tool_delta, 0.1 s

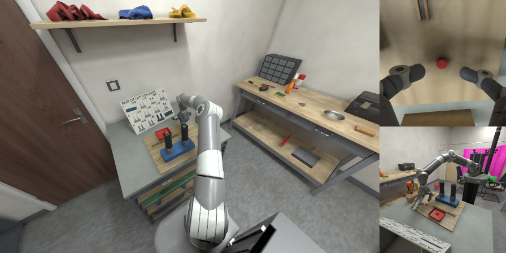R -50 762 814, 0 100 0, -41 0 91, 53, tips 0 -39 163, 30 125 157, 0 37 164, -30 124 158. Camera 1658, 0 68 74, 100 0 0

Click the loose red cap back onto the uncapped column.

R500500516500500500479t500510495i500500500m500489495r500500500
